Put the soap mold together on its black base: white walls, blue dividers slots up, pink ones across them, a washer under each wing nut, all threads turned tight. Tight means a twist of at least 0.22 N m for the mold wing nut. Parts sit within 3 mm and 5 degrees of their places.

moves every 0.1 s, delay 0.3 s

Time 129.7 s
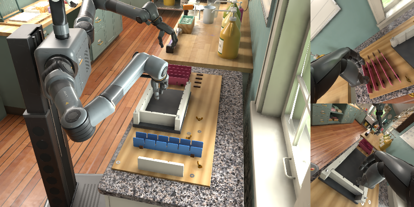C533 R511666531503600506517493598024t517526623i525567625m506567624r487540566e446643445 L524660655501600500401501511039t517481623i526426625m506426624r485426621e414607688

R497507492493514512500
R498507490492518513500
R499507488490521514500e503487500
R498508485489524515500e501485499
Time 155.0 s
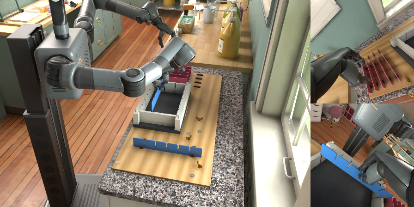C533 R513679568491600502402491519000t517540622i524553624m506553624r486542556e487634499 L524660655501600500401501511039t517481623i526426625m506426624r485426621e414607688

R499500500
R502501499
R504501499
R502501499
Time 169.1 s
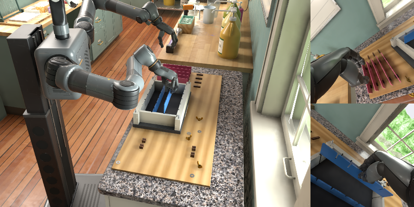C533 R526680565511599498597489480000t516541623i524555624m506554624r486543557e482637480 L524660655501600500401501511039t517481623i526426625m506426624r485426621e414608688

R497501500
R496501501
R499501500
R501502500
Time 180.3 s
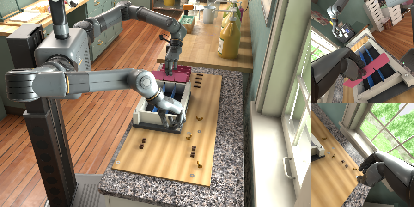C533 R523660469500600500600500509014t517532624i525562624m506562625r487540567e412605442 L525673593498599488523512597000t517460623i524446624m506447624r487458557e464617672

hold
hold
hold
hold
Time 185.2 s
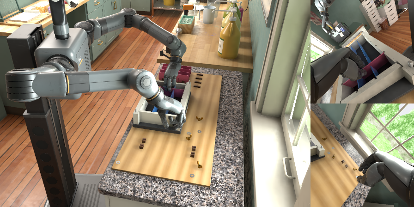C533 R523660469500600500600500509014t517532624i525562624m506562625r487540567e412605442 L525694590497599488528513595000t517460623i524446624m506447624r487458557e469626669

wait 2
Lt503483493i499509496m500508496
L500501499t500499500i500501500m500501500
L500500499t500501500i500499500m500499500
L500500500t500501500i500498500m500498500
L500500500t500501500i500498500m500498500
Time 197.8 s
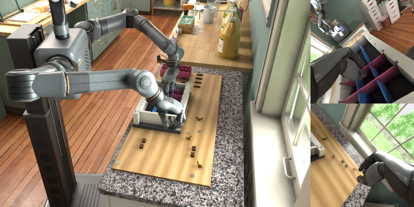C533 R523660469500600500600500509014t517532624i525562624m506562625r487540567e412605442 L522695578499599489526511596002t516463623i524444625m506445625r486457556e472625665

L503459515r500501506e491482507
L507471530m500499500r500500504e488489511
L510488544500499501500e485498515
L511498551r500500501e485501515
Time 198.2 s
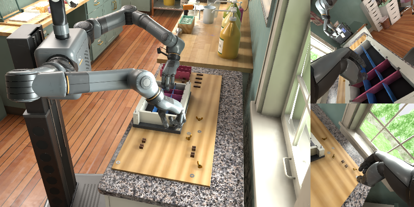C533 R523660469500600500600500509014t517532624i525562624m506562625r487540567e412605442 L522682580499599489526511596016t516470623i525437625m506437625r487460563e470621666

L511500553500499501500r500500501e486501513
L511500552e489501510
L511500551e491502508
L511500550501499501500e493502506
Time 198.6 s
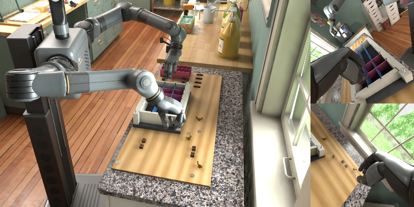C533 R523660469500600500600500509014t517532624i525562624m506562625r487540567e412605442 L526676598499599489525511596017t516470623i525437625m506436625r487460566e464618672

L511501551e495502504
L511501552e496503503
L511501552e500504501
L510501551500499501500e503505499
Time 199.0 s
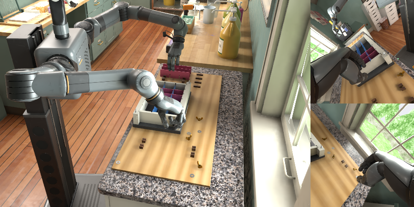C533 R523660469500600500600500509014t517532624i525562624m506562625r487540567e412605442 L531676620498599489524511596017t516470623i525437625m506436625r487460566e460619676

L510506548e506506496
L507522535
L504537520
L502537509
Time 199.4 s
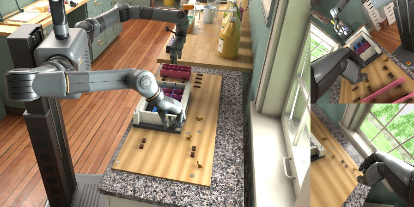C533 R523660469500600500600500509014t517532624i525562624m506562625r487540567e412605442 L535677643497599488523512597017t516470623i525437625m506436625r487460567e459621677

L501527502501500500500
L499514500
hold
hold
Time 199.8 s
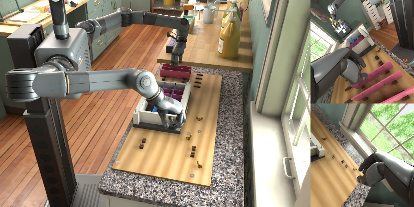C533 R523660469500600500600500509014t517532624i525562624m506562625r487540567e412605442 L537690651497599488523512597017t516470623i525437625m506436625r487460567e462627675

hold
hold
hold
hold
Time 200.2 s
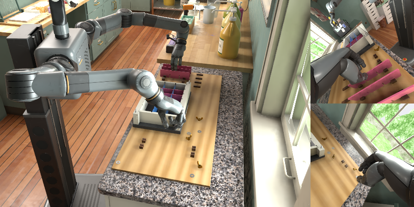C533 R523660469500600500600500509014t517532624i525562624m506562625r487540567e412605442 L536692651497599489523512597017t516470623i525437625m506436625r487460567e463628675

L501507500
L501515501499499499500
L501517501
L500513501
L500507500
hold
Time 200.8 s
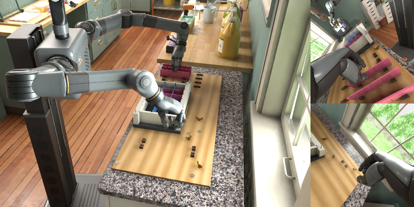C533 R523660469500600500600500509014t517532624i525562624m506562625r487540567e412605442 L537695651498599488522512597017t516470623i525437625m506436625r487460567e463630675

hold
hold
Lt500498500i500503500m500503500
Lt500496500i500505500m500505500
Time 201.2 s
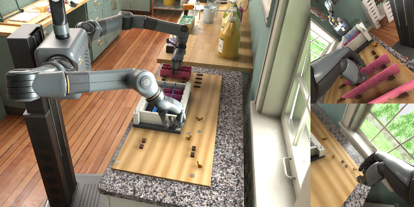C533 R523660469500600500600500509014t517532624i525562624m506562625r487540567e412605442 L537699651498599488522512597017t516470623i525437625m506436625r487460567e463631674

Lm500505500
Lt500496500i500505500m500505500
Lt500497500i500505500m500505500
Lt500497500i500505500m500505500
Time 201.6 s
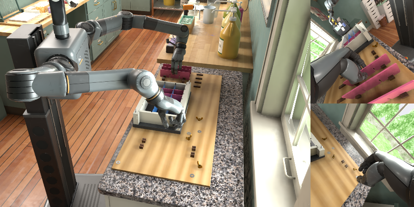C533 R523660469500600500600500509014t517532624i525562624m506562625r487540567e412605442 L537699651498599488522512597011t516468623i525440625m506440625r487460567e463631674

Lt500496501i499505500m500505500
Lm500504500
Lt501495498i500503498m500503498
Lt503482492i499509496m500509495r500500498
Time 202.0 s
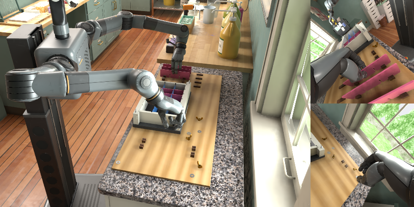C533 R523660469500600500600500509014t517532624i525562624m506562625r487540567e412605442 L537699651498599488522512597002t517464623i524446625m506446625r487460567e463631674

Lt504470485i499515493m500514491r500500497
Lt505467483i499517492m500516491
L500497500i499518492r500500497
L500484500m500516491r500500497e500490501
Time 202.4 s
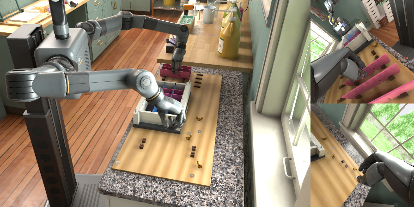C533 R523660469500600500600500509014t517532624i525562624m506562625r487540567e412605442 L537699651498599488522512597000t517462623i524448624m506448624r487460566e463631674

L500469500e496484503
L500456499m500516490r500500497e493482504
L499449498e494479503
L498450491
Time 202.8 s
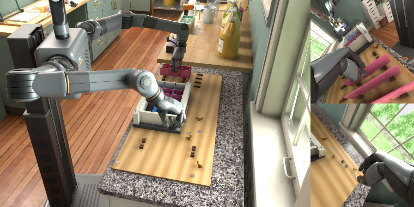C533 R523660469500600500600500509014t517532624i525562624m506562625r487540567e412605442 L537695651498599488522512597000t516461623i524448625m506448624r487460562e463630674

L496458480r500499498
L493475466
L490490454
L489499449r500499499
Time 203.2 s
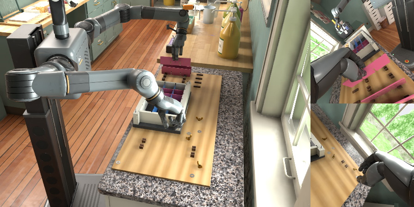C533 R523660469500600500600500509014t517532624i525562624m506562625r487540567e412605442 L536675648498599488522512597000t516461623i524448625m506448624r487460559e460621676

L489500448e500495499
L488500448e502493497
L488500448
L488500448
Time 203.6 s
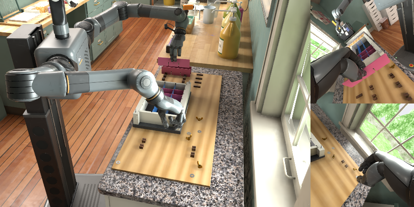C533 R523660469500600500600500509014t517532624i525562624m506562625r487540567e412605442 L532670629498599489522512597000t516461623i524448625m506448624r487458557e458618677

L488499447
L488499449e511497490
L488500448e514496487
L488500448e516498485
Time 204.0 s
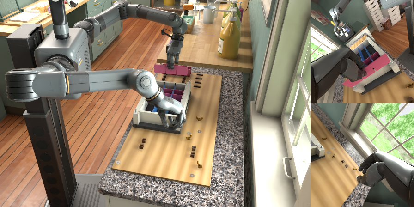C533 R523660469500600500600500509014t517532624i525562624m506562625r487540567e412605442 L527670606498599489522512597000t516461623i524448625m506448624r487458557e460617675

L488500448e517498483
L489503449e517498481
L490507453e517500480
L492513467
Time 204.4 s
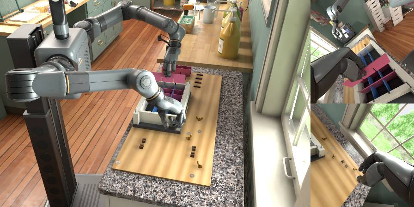C533 R523660469500600500600500509014t517532624i525562624m506562625r487540567e412605442 L523670584497599489522511597000t516461623i524448625m506448624r487458557e466616670

L496517485
L499512496
hold
hold
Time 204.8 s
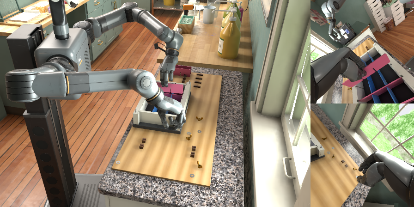C533 R523660469500600500600500509014t517532624i525562624m506562625r487540567e412605442 L519675567498599489522511597000t516461623i524448625m506448624r487458557e473616662

hold
hold
hold
hold
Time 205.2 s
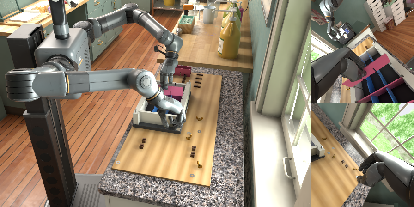C533 R523660469500600500600500509014t517532624i525562624m506562625r487540567e412605442 L519677567498599488522512597000t516461623i524448625m506448624r487458557e473617662

L500503500501502501500
L501506499502504502500
L501505498
hold
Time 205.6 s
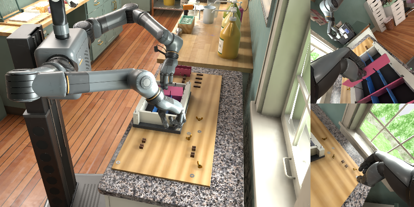C533 R523660469500600500600500509014t517532624i525562624m506562625r487540567e412605442 L519677567498599489522512597000t516461623i524448625m506448624r487458557e473617662

hold
hold
hold
hold
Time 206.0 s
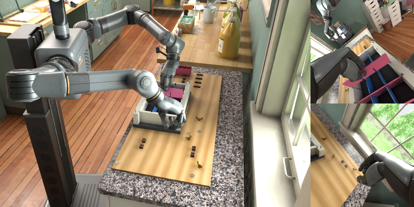C533 R523660469500600500600500509014t517532624i525562624m506562625r487540567e412605442 L519679566496599490525510596000t516461623i524448625m506448624r487458557e475618660

hold
hold
L501500500
L501501500i499518491m500515491r500499499
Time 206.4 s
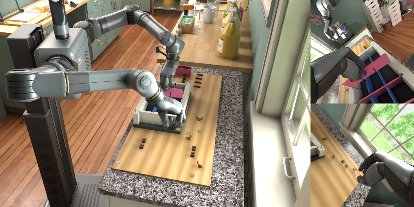C533 R523660469500600500600500509014t517532624i525562624m506562625r487540567e412605442 L519678566496599490525510596000t516461623i524448625m506448624r487458557e475618660

L500502500
L500503500
L500503500
L499503499
L499502498
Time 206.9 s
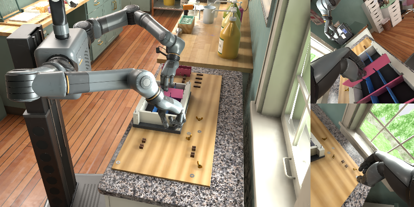C533 R523660469500600500600500509014t517532624i525562624m506562625r487540567e412605442 L520679566496599490525511596000t516461623i524448624m506448624r486457556e475619660

hold
L500501502
L501501505
L501501503
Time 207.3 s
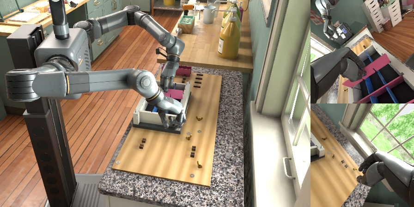C533 R523660469500600500600500509014t517532624i525562624m506562625r487540567e412605442 L519680566496599490525511596000t516461623i524448624m506448624r486457556e476619659

L500502500
L499503498
L500504499
L500504500
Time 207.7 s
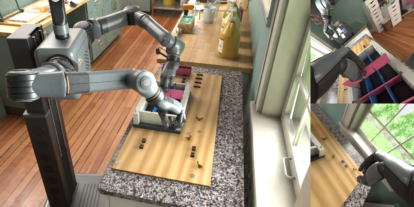C533 R523660469500600500600500509014t517532624i525562624m506562625r487540567e412605442 L520680567496599490525511596000t516461623i524448625m506448624r486457556e475620660

L500504500
L500503500
hold
hold
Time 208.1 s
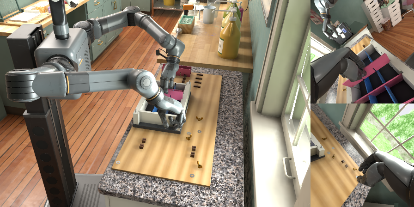C533 R523660469500600500600500509014t517532624i525562624m506562625r487540567e412605442 L520682566496599490525511596000t516461623i524448624m506448624r486457556e476620660

L500506500e500500500
L499512500e501502499
L499517500e501504499
L500519500
